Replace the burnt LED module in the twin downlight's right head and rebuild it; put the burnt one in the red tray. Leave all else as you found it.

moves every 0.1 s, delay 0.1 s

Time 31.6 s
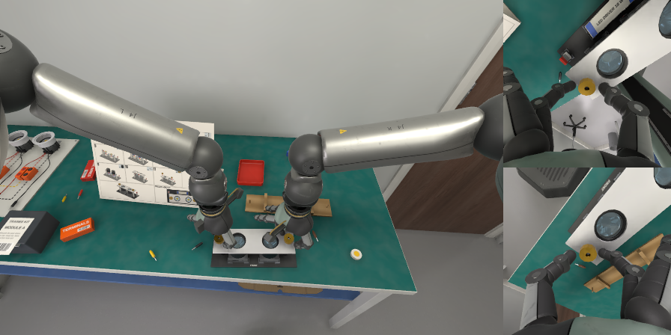C548 R527652322501600500430501572034t500473645i523603629m500525646r477601631e593551314 L480652323500600500569500428035t500527645i523397629m500475646r477398629e424531315 E500548

hold
R500499499500503500500 L500499499500503500500
R500499499500521500500 L500499499500522499500
R500499499500538500500t500501500m500499500e501506500 L499499499500538499500t500499500m500501500
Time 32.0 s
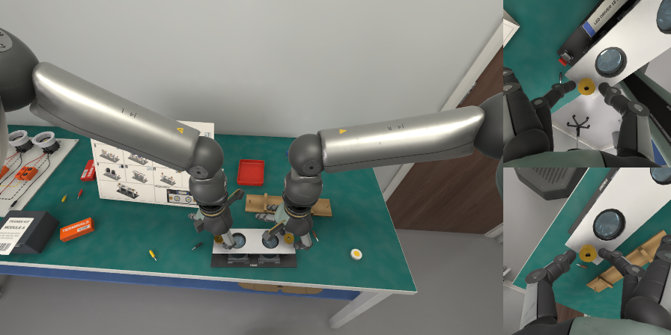C548 R527652322501600500433500574034t500473645i523603629m500525646r477601631e593551314 L481652323500600500567500426035t500527645i523397629m500475646r477398629e425531315 E500548

R500500499500529500500t500504500m500496500 L499499499501529500500t500496500m500504500
R500499499501512500500 L500499499501511500500
Rt500504500m500496500 L500499500500502500500t500496500m500504500
R499499499500500500500t500504500m500496500 Lt500496500m500504500
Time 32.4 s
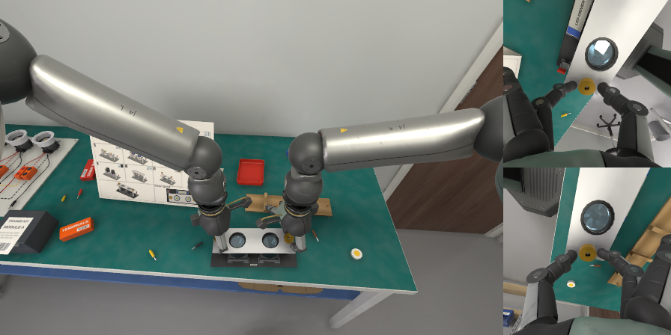C548 R527652322500600500465501594030t500475645i523603629m500523646r477601631e593552313 L480652323500600500535500406031t500525645i523397629m500477646r477398629e426528315 E500548

Rt500504500m500501500 Lt500496500m500504500
Rt500504500m500501500 Lt500501500m500501500
R500499498500496500500t500503499i500499501m500493498r500501499 L500499499500496500500t500495498i500501501m500508497r500501501
R500499499500478500500t500508497i500495504m500484495r500498501 L500499499500478500500t500489496i500504504m500516494r500504503
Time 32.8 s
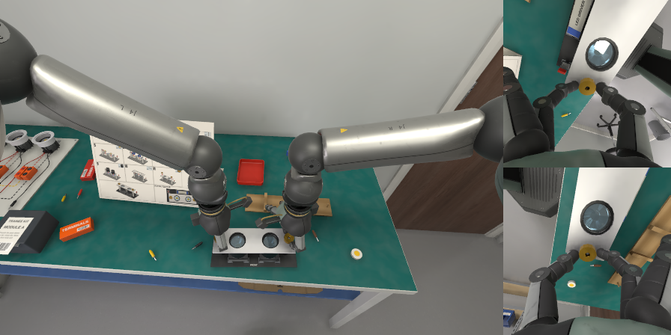C548 R527652322500600500466500594026t500479645i523603629m500523647r477601631e593552313 L480652323500600500534500406025t500523645i523397629m500480647r477398629e426528315 E500548

R500499499500459500500t500510496i500494505m500481493r500495504 L500500498500459500500t500487495i500508506m500519492r500507506
R499499499500449500500i500494505r500493505e496490501 L500500498500449500500t500489496i500507506m500517493r500506505e494512502
R500499498500448500500t500511496i500494505m500482493r500495504 L500499498500448500500t500490497i500506505m500517494r500506505
R500499498500447500500i500494505m500483494r500497502 L500499498500447501500i500507505m500516494r500506505
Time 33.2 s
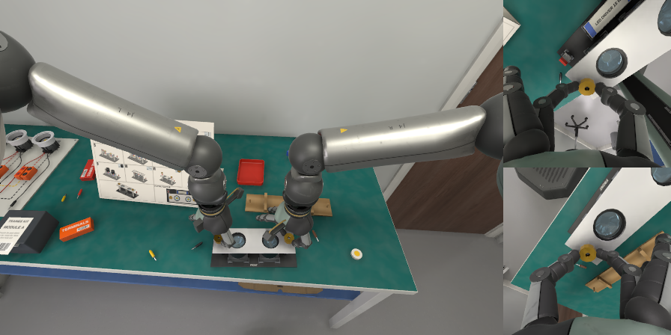C548 R527652322500600500431500572022t500480644i523598633m500520646r477595636e593549313 L480652323500600500569500428022t500521644i523403634m500481646r477402633e423532315 E500548

R500499498500447500500t500510496i500493505e496491501 L500499498500447501500r500506504
R500499498500447500500t500510497r500499500 L501499498500447500500t500491497
R500499498500446500500r500497502 L501499498501447500500i500504503m500516495r500504502e493511500
R500499498500447500500i500497502m500484495r500495503 L501499498500447500500i500505503m500516495r500505503
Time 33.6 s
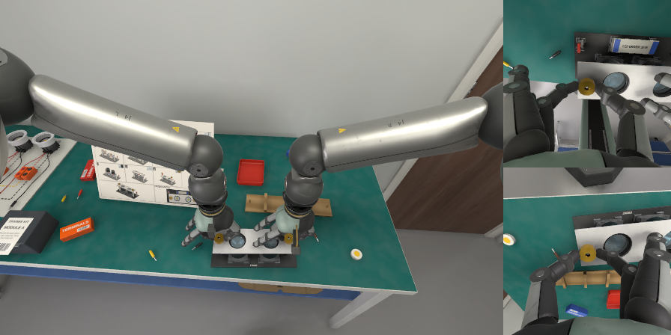C548 R527652322500600500400500493022t500480644i523590639m500520646r477589640e591546314 L480652323500600500600500507022t500520644i523411640m500481646r477410639e420537315 E500548

R500499498500447500500e494488501 L501499498500448500500i500503502r500505503
R500499498500447499500 L501499498500448500500i500500499m500516494r500505503
R500499498500448499500 L501499498500448500500t500492498i500500499e496511500
R501499498500448500500t500510497r500498501 L501500499500447500500i500501501
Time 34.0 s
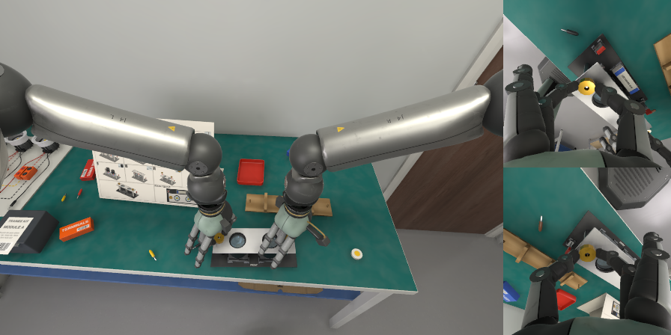C548 R527652322500600500435500424022t500480645i523587641m500519646r477585642e589540314 L480651323500600500565500576022t500520644i523415642m500481646r477416643e417542315 E500548

R501499498500447500500 L502499499500446501500i500505503
R501499498500446500500t500511496m500485495r500498501e494489500 L502499499500447501500i500504502
R501499499500447500500t500510496m500486495r500498501 L502500499500447500500i500499499e497508500
R501499499500447500500e499499500 L502499499501447500500t500491497i500500499r500501500
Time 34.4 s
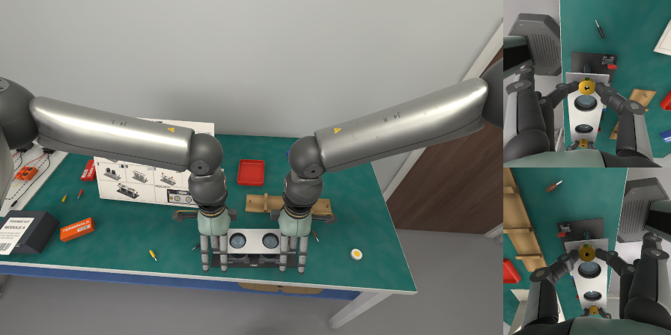C548 R527652322500600500498500400022t500479645i523587641m500519646r477583643e587537315 L480652323500600500502500600022t500521644i523417643m500481646r477417643e415547315 E500548

R501499499500447499500 L502500500501447500500i500502501
R501499499500448500500 L502499500500448500500
R501499499500447500500e501501500 L502499500500447500500i500504502m500515495r500503501e501501501
R501499499500448500500 L501500500500448500500e503495502
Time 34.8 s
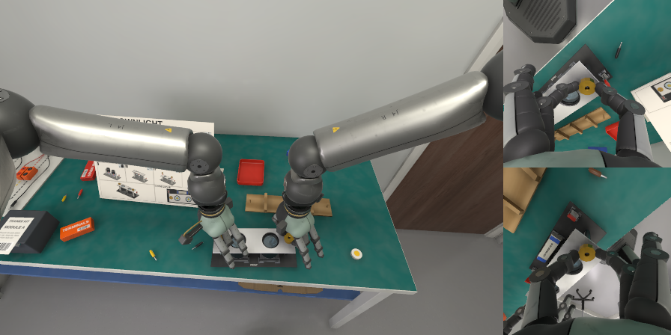C548 R527652322500600500576500435022t500479645i523587641m500519646r477582644e585534315 L480652323500600500424500565022t500521644i523419644m500481646r477419644e413551315 E500548

R501499499500447500500e498501501 L502499500500447501500
R501499499500447500500e502505500 L501499500500447500500e502500501
R500499500500447500500 L501499500501447500500e501496501
R500499499501447500500e500501500 L501499500501447500500
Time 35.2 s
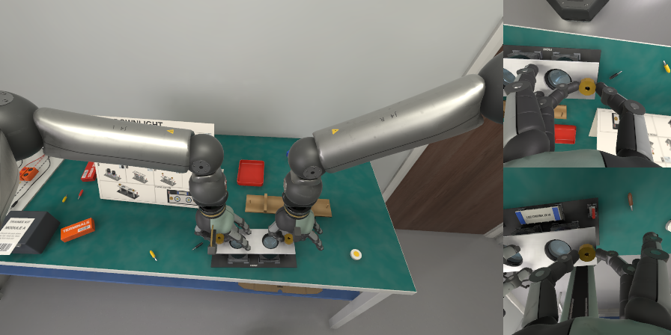C548 R527653322500600499600500507022t500479644i523587641m500519646r477582644e586536315 L480652323500600500400500493022t500521644i523422645m500481646r477421645e414551315 E500548

R500499499501447500500e502503500 L500500500500447500500e500504500
R500499499500447500500 L500500500500447500500e501497501
R500499500500451500500t500508497m500489496r500499500 L500499500500451501500t500493498m500511497
R500499499500469500500t500503499m500496499 L500499500500469500500t500497499m500504499
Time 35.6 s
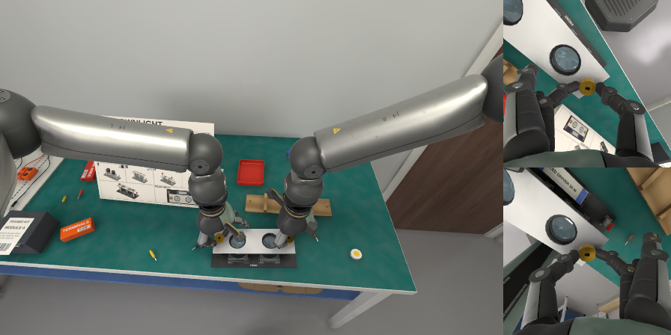C548 R527653322500600500565500576022t500479644i523587641m500519646r477582644e585535315 L480652323500600500435500424022t500521644i523422645m500482646r477421645e414551315 E500548

Rt500499500m500501500r500501500 Lt500501500m500499500
Rr500501500
R500499500500505500500t500499500 L500500499500505500500m500499500
R500499499500523500500t500499500m500501500 L500500499500523500500t500501500m500499500e503494501
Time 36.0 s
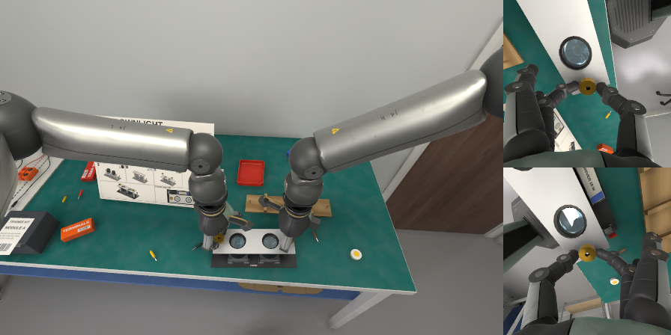C548 R527653322500600500542500591025t500478644i523587641m500521647r477582644e585534315 L481652323501600500458500409025t500523645i523422645m500480646r477421645e414552315 E500548

R500500499500542500500t500497500m500503500 L500500499500542500500t500503500m500497500
R500500499500551500500t500496500m500504500 L500499499500551500500t500504500m500496500
R501499499500553500500i500502499r500502498 L500499499501553500500i500498499r500498499e504490501
R500499498500553500500i500509494r500510493e506510500 L500499498500553500500t500501500i500487493r500488493
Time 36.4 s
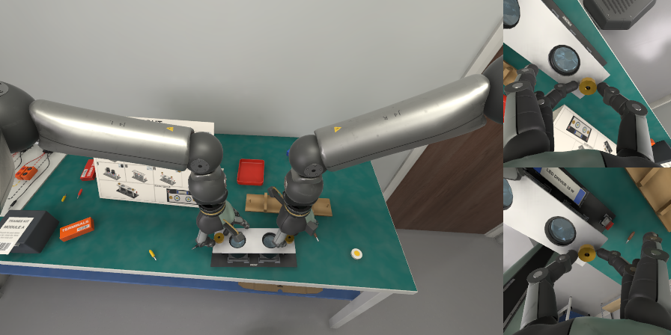C548 R527652322500600500581500558030t500476645i523587641m500523647r477582644e587537315 L480652324500600500418500442030t500525645i523422645m500478646r477421645e415548315 E500548

R500499498500552500500i500511492r500513492 L500499499500552500500i500484490r500484491
R500499499500552500500r500513491 L500499499500552499500i500484489m500499500r500484490
R500500499500552500500i500507494r500511492 L500500499500552499500i500488491r500488491e506489501
R499500500501553500500t500499500r500508494 L500499499500553500500t500501500i500492494r500492493
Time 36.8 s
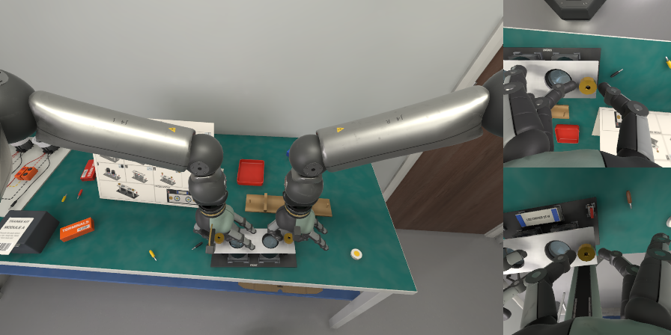C548 R527652322500600499599500484034t500474645i523596635m500525647r477594636e590542314 L480652323500600500401500516033t500527645i523407636m500476646r477407636e416544315 E500548

R500500499501552500500i500504496 L500499500500552500500i500495496m500499500r500495496
R500500498500553500500r500502498e504511499 L500500499500553500500i500497498r500497498
R500499499500552500500i500503498 L500499499500552500500r500498499e507488500
R500499499500552500500i500502498r500502498 L499498499500552500500i500499499
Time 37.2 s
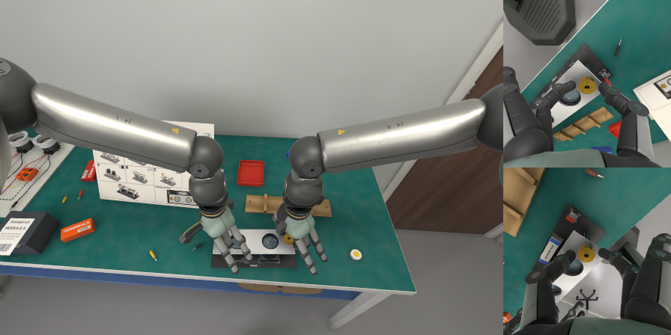C548 R527652322500600500558500419034t500473645i523598633m500525647r477601631e592547314 L480652323500600500442500582035t500527645i523398630m500475646r477398630e419539316 E500548

R500499499500552500500i500504496r500503497 L500498499500552499500
R500500499500552500500i500504497 L500500498500552499500e509490500
R500499499500552500500 L500499499500552500500
R500499499500552500500e499499501 L500499499500552500500e502499500
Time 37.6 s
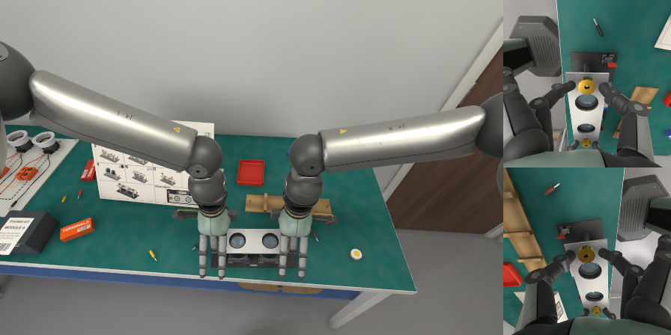C548 R527652322500600500484500401034t500473645i523601630m500525647r477601631e593551314 L480652323500600500516500599035t500527645i523398629m500474646r477397629e422534315 E500548

R500500499500553500500e497494501 L500500499500552500500
R499499499500552500500 L499499499500552499500e500501500
R499499498500552500500 L500498499500552499500e499500500
R500499499500553500500e498499501 L500500499500553500500e500502501
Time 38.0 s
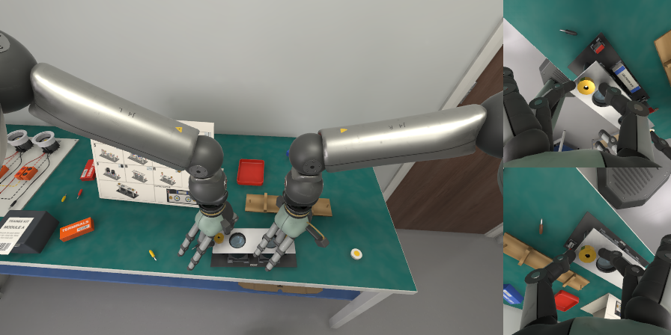C548 R527652322500600500420500441034t500473645i523603629m500525647r477601631e593550314 L480652323500600500581500559035t500527645i523397629m500474646r477397629e423532315 E500548

R501500499500552500500e497496501 L500500499500553500500e500505501
R500499499501552500500 L500499499500552499500
R500499498500553500500e501506500 L499499499500553499500e501501500
R500499499500552500500e498497501 L500499499501552500500e500500500
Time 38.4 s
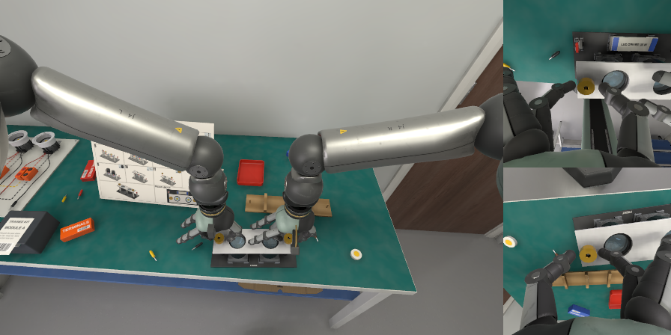C548 R527653322500600500401500515034t500473645i523603629m500525647r477601631e593551313 L480652323500600500599500484035t500527645i523397629m500474646r477397629e423533315 E500548

R500499500500553500500 L500499499500552500500
R499499499500553500500e499505501 L500499499500553500500
R500499499500549500500 L500499499500549499500
R500500498501530500500 L500500498500531499500
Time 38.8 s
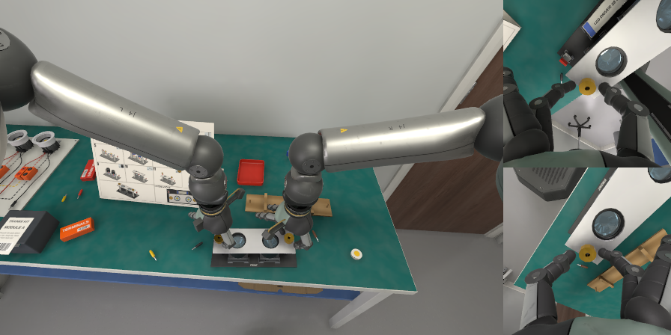C548 R527652322500600500441501581034t500473645i523603629m500525647r477601631e593551313 L480652324500600500559500419035t500527645i523397629m500474646r477397629e425530315 E500548

R500500498501512500500
R500499499500502500500
hold
R500499499
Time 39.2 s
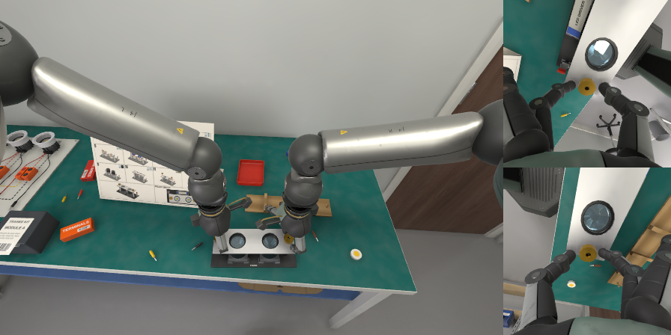C548 R527652322500600500465500594034t500473645i523603629m500525647r477601631e594553313 L480652323500600500535500406035t500527645i523397629m500474646r477397629e426529315 E500548

Rt500501500m500498500r500502498 Lt500498500m500501500
Rt500504500m500495500 Lt500495500m500505500
Rm500495500 L500499499500501500500
Rt500504500m500495500 Lt500495500m500505500
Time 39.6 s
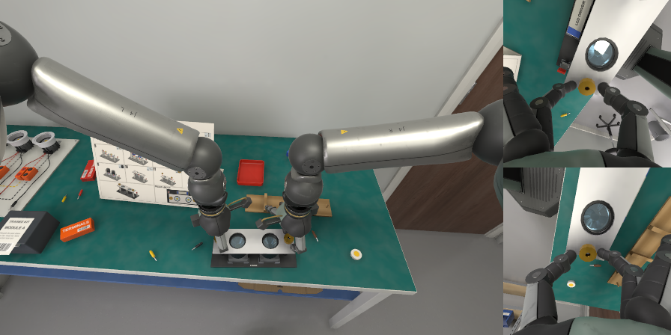C548 R527652322500600500465500594030t500475645i523603629m500523647r477600632e594553313 L480652323500600500535500406030t500525645i523397629m500477646r477397629e426529315 E500548

Rt500504501m500499500 Lt500495500m500505500
Rt500504500 Lt500495500m500505500
Rt500505500m500500499 Lt500498499i500501501m500504499
Rt500501500m500497499 Lt500494497i500505504m500510496r500503502
Rt500504498i500498502m500490497r500501499 Lt500490496i500506505m500516493r500506505
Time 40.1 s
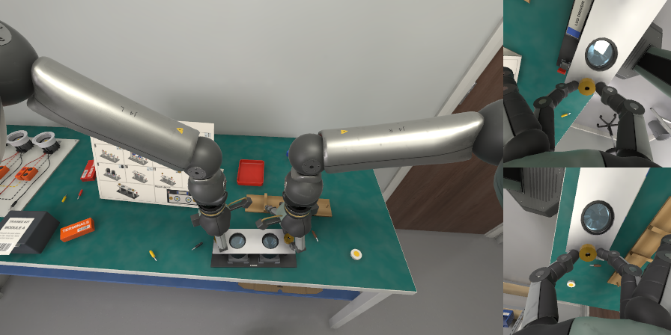C548 R527652322500600500465500594025t500479645i523603629m500522647r477600632e594553313 L480652323500600500534500406024t500522645i523398629m500480647r477397629e426529315 E500548

Rt500508497i500494505m500484495r500498501 Li500506505r500506505
Rt500510496i500494505m500482493r500495504 Lt500489497i500506505m500515495r500506505
Ri500494505m500483494r500494504 Li500506505r500506505
Ri500494505r500496503 Li500507505m500515495r500507505
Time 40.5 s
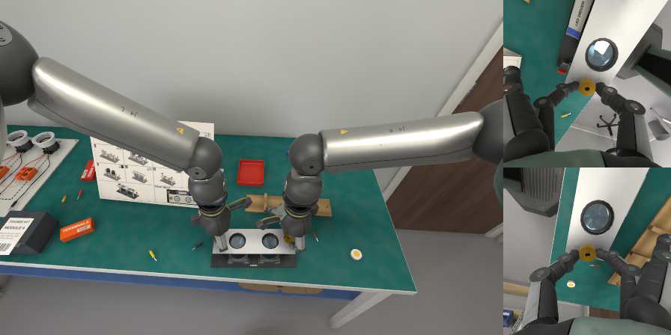C548 R527652322500600500465500594022t500480645i523598633m500520646r477595636e594553313 L480652323500600500534500406022t500521645i523404635m500481646r477404635e426529315 E500548

Ri500494505r500498502 L499499499i500507504r500507504
R499499498500497500500i500493505 L499499499500496500500
R499499498500479500500 L499499499500478501500i500506503r500505503
R499499499500459500500r500499500e497492503 L499499499500459501500i500507504r500507504
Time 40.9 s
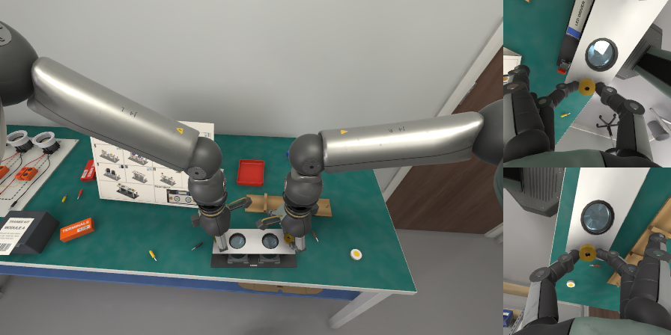C548 R527653322500600500463500593022t500480644i523591638m500520646r477589640e594553313 L480652323500600500536500407022t500521645i523413640m500481646r477412640e425529315 E500548

R499499499500449500500i500498501r500498501 L499499499500449500500
R499499498500447500500r500496502 L499499499501448500500i500506503
R499499498500447500500i500498501r500495503e495490503 L499499498500448500500e494510500
R500499498500446500500i500497502r500495503 L500499498500447500500r500502501
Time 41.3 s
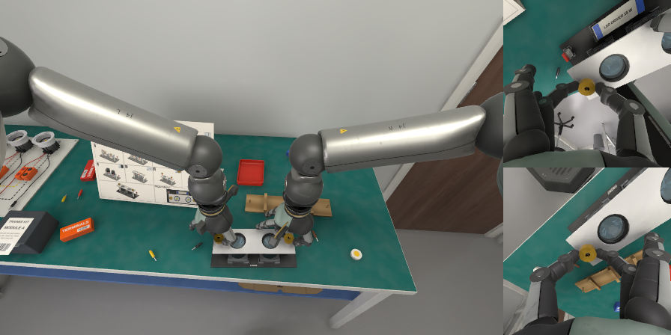C548 R527652322500600500413500550022t500480644i523588641m500520646r477587641e593550313 L480652323500600500587500450022t500521645i523420644m500481646r477419644e422534315 E500548

R500499498500447500500 L500499498500447501500
R500499498500447499500e493490502 L500499498500447501500
R500499498500448499500 L500499498500447500500
R500499498500447500500t500510497i500501499r500499500 L501499498500447500500
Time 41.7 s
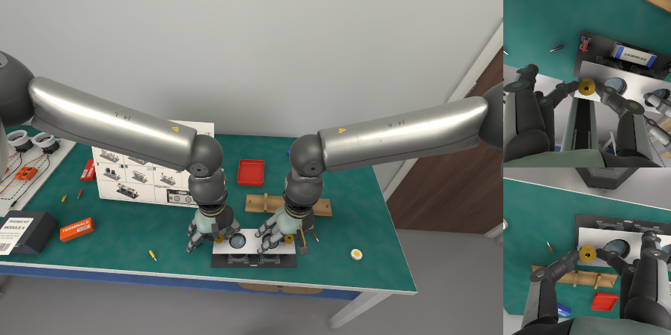C548 R527652322500600500404500473022t500480644i523585642m500520646r477583643e591545314 L480652323500600500596500526022t500520645i523422645m500481646r477420645e419538315 E500548

R500499498500447500500e494490501 L501499498500448500500
R501499498500447500500i500500499r500499500 L501499498500447500500
R501499498500448500500i500498501r500497501 L502499498501448500500
R501499498500447499500i500496502e493489501 L502499498500447501500e499509501
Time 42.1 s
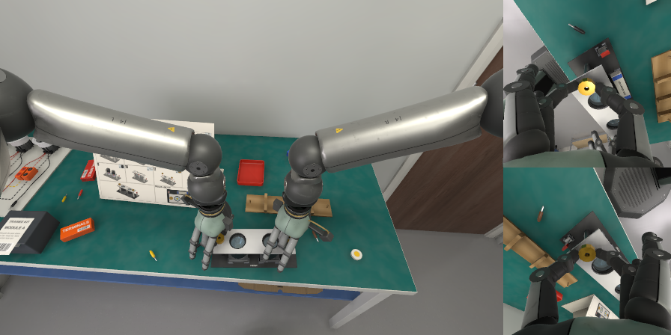C548 R527652322500600500451500413022t500479645i523585642m500519646r477581644e589541314 L480652323500600500549500587022t500520645i523422645m500481646r477420645e416544315 E500548

R501499498500446499500i500495502r500497501 L502499499500447501500
R501499498500447500500 L502499499500447500500
R501499499500447500500i500497501m500485495 L502499499501447500500
R501499499500447500500e499498500 L502499500501447500500e499509500
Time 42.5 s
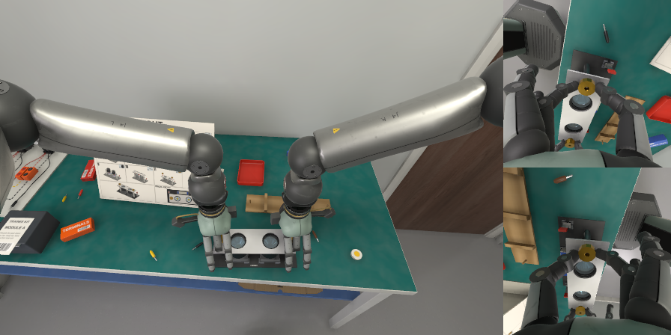C548 R527652322500600500527500404022t500479645i523580644m500519646r477578645e587537315 L480652323500600500473500596022t500520645i523422645m500480646r477420645e415548315 E500548

R502499499500448500500 L502499500500447500500
R502499499500448500500e500502500 L502499500500447500500e502499500
R501499500500447500500e501503500 L502499500500447500500e503496501
R501499500500447500500 L502499501501447500500
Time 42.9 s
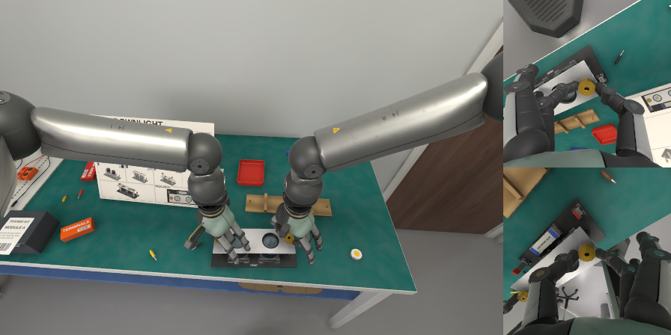C548 R527652322500600500587500451022t500479645i523579644m500519646r477578645e586536315 L480652323500600500413500549022t500520645i523422645m500480646r477420645e414551315 E500548

R501499500501447500500e499499500 L502499501501447500500e501501500
R501499500501447500500e500502500 L501499501500447500500e503496501
R500499500500447500500 L501499501500447500500
R500499500500447500500e500502500 L501499501501447500500e500504500
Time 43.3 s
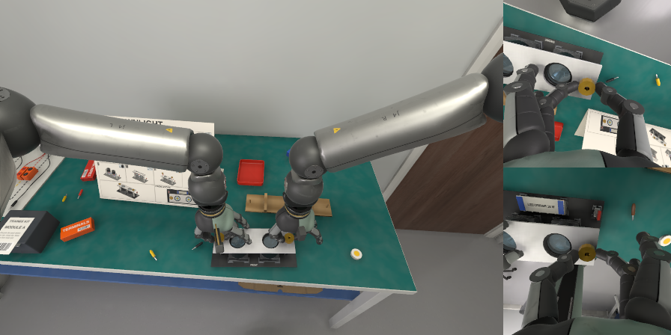C548 R527652322500600500599500517022t500479645i523579644m500519646r477578645e586535315 L480652323500600500401500483022t500521645i523422645m500481646r477420645e414550315 E500548

R500499500500447500500e501504500 L500499501501447500500e502497501
R500499500500451500500t500509497m500489496 L500499501500451500500t500492497m500512496r500501500
R500499500500469500500t500503499m500496499 L500499501500469500500t500497499m500504499
Rt500499500m500501500 Lt500501500m500499500r500499500
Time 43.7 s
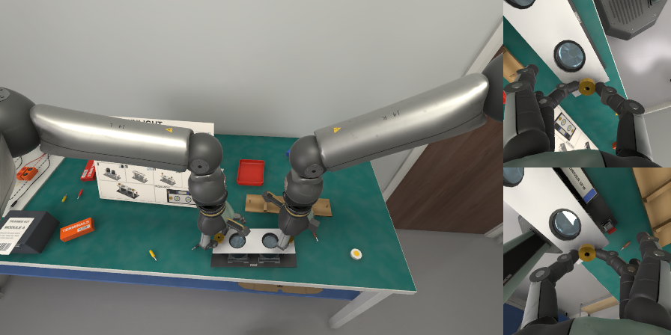C548 R527652322500600500551500586022t500479645i523579644m500519646r477578645e585535315 L480652323500600500449500414022t500521645i523422645m500481646r477421645e413551315 E500548

R499499499 Lr500499500
R500499499500504500500t500499500m500501500 L500500500500504500500m500499500
R500500499500521500500 L500500499500522500500t500501500m500499500e504493501
R500500499500540500500t500497500m500503500 L500499499500540500500t500502500m500497500
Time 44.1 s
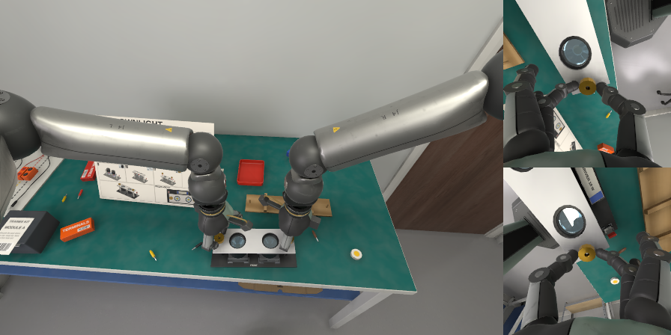C548 R527652322500600500544500590026t500477645i523579644m500521647r477578645e585535315 L480652324500600500456500410026t500523645i523422645m500479647r477420645e413552315 E500548

R500499498501549500500t500496500m500504500 L500499499500548500500t500505500i500492496m500496500r500493496
R500499498501550500500 L500499499500550500500t500504500i500486492m500496500r500488493e504491501
R500500498500550500500i500511494r500511494e505509500 L500499499500551500500t500502500i500484491r500483489
R500499499500550500500i500514492r500517491 L500499499500550499500i500487491r500485490
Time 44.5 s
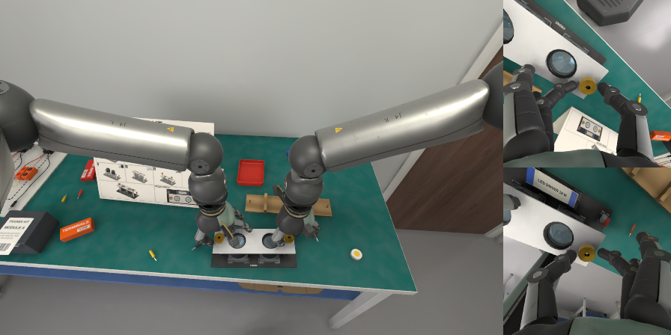C548 R527652322500600500590500544033t500474645i523579644m500524647r477578645e588539314 L480651323500600500410500457033t500527645i523415642m500476647r477414642e415547315 E500548

R499499499500550500500i500514492r500515491 L500499499500549499500i500489492r500490492
R500501499500550500500i500511492r500512492 L500500499500549500500i500493494r500495495e505490501
R500500499500550500500i500510493r500510493 L500499499500551500500i500495496r500496496
R501499499500550500500i500508494e502506500 L500499499500550500500r500496496
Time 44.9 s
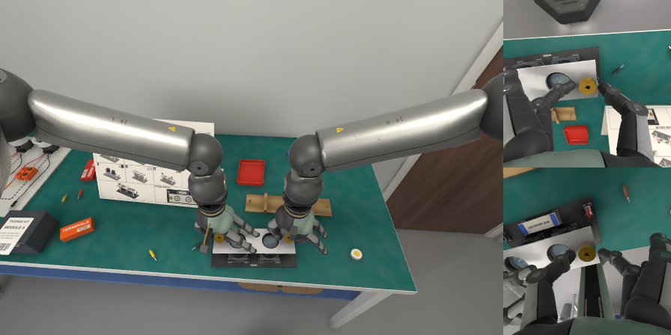C548 R527652322500600500596500471034t500473645i523594636m500525647r477595635e590543314 L480652323500600500404500529035t500527645i523400631m500475647r477401633e417542315 E500548

R500499499500550500500r500504497 L500499499500550499500r500496496
R500499499501550500500 L500500499500550499500
R500500498500550500500 L500500499500550500500e507489500
R500499499500551500500 L500499499501551500500
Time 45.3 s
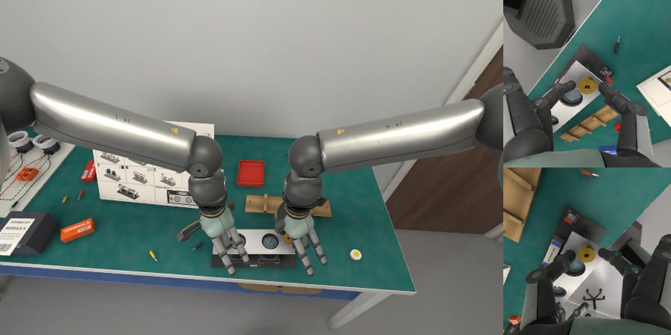C548 R527653322500600500551500414034t500473645i523602630m500525647r477602630e592548314 L480653323500600500449501586035t500527645i523398629m500475647r477402633e419539316 E500548

R500499499500550500500e503508500 L500498499500550500500r500496496
R500499499500549500500 L500499499500549500500
R500500499500550500500e500505501 L500500499500550499500
R500500499500551500500e497496501 L500500498500551499500e501499500
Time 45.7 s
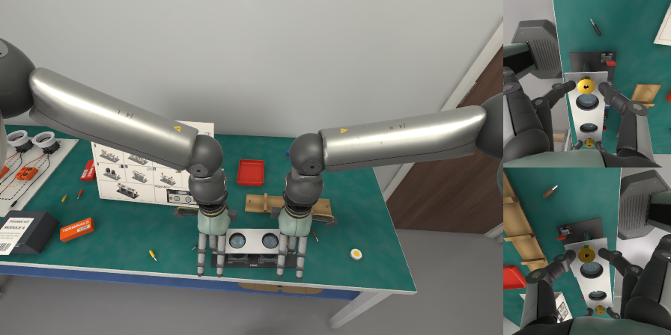C548 R527652322500600500489500401034t500473645i523602629m500525647r477602629e593551313 L480652324500600500512500599035t500527645i523398629m500475647r477402633e422533315 E500548

R499499499501549500500 L500499499500550500500r500496496
R499499499500546500500t500502500m500498500 L499499499500546500500t500497500m500502500r500495496e501500500
R500499499500530500500t500506500m500495500 L500498500500529500500t500494500m500505500
R501499499500512500500m500495500 L500499498500512500500m500505500
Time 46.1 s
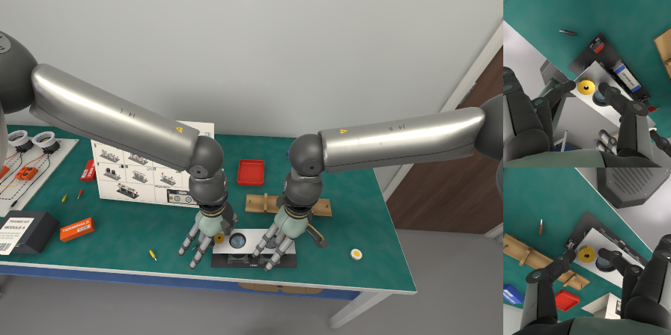C548 R527652322500600500420500441034t500473645i523602629m500525647r477602629e593551313 L480652324500600500581500559034t500527645i523398629m500475647r477402633e424532315 E500548

Rt500506500m500495500 Lt500494500m500505500
R500499499500500500500t500506500m500499500 Lt500494500m500500499
Rt500501499m500498499 Lt500499499m500502499
Rt500504498m500492497r500499501 Lt500496498m500508498
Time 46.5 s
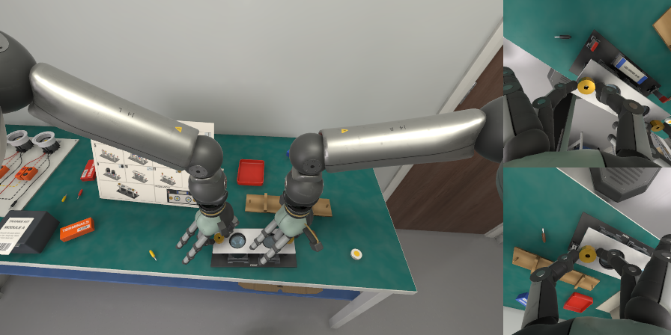C548 R527652322500600500414500450025t500479645i523602629m500522647r477602629e594552313 L480652323500600500587500550025t500521646i523398629m500478647r477398630e424532315 E500548

Rt500508497i500496503m500485495r500496504 Lt500492497i500504503m500515496r500503502
Rt500511496i500493506m500482493r500494505 Lt500489496i500507506m500518494r500506505
R500499499500497500500i500494505m500483494r500493505 L500499499500496500500i500506505r500508506
R500499499500479500500i500494505r500494505e497494501 L500499499500479500500t500489496i500506505r500506504
R500499499500460500500i500494505r500493505 L500499499500461500500i500506505r500504502
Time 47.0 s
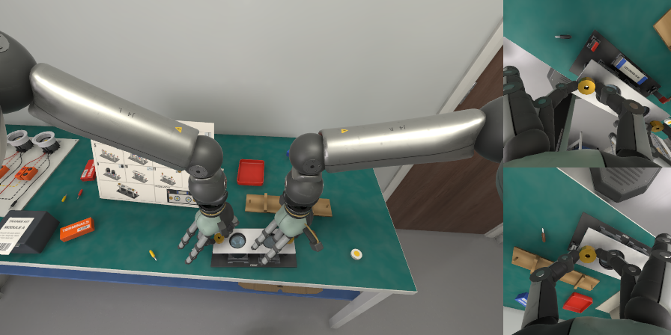C548 R527652322500600500414500448022t500480645i523597634m500520646r477596634e594552313 L480652323500600500586500552022t500520645i523403634m500480646r477406637e424532315 E500548

R499499499500451500500i500494504r500493504 L500499499501451500500i500506504
R499499499500450500500r500494504 L500499499501450500500
R499499499500449500500i500496502r500493504e494489502 L500499499500449500500i500504502r500497498
R499499498500449500500i500495503r500493504 L500499499500449500500i500505503
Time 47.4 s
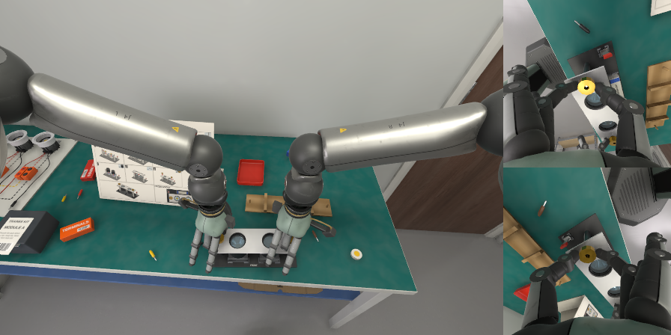C548 R527652322500600500464500407022t500480645i523590639m500520646r477589640e592548314 L480652323500600500537500593022t500520645i523410639m500480646r477415642e420537315 E500548

R499499498500449500500i500494503 L501499499500449500500i500506503
R500499498500450500500i500494503r500496502 L501499499500450500500i500506503e497510500
R500499498500450500500 L500499499500450501500
R500499498500449500500i500495502r500497501 L501499499500450501500i500505502
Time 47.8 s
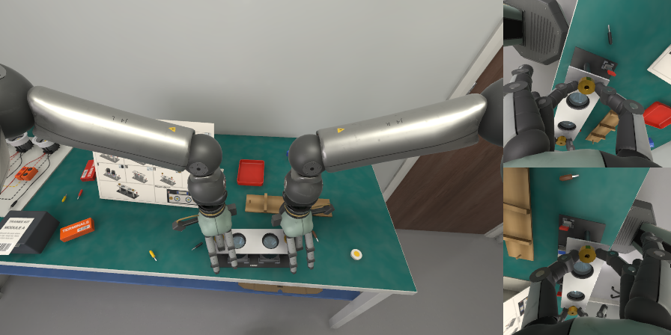C548 R527652322500600500537500407022t500479645i523583643m500519646r477582643e591544314 L480652323500600500463500593022t500520645i523417643m500480646r477415642e417542315 E500548

R500499498500450500500e494489501 L501499499500450500500
R500499498500450500500r500497501 L501499499501450500500
R500499498500449500500 L501499499501449500500e498507500
R500499498500450500500 L501499499500450500500
